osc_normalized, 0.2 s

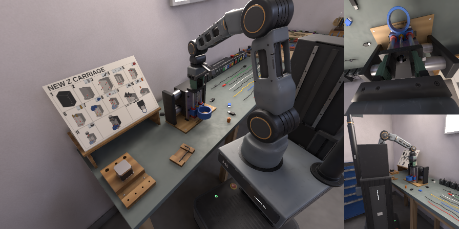R 79 -421 230, 0 -1 -100, 95 32 0, 47. Base. Camera 509 241 637, -30 -74 -61, -90 43 -8

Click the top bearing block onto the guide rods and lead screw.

[0.000, 0.000, -0.012, 0.000, 0.000, 0.000, -0.31, 0.000, 0.000, 0.000]
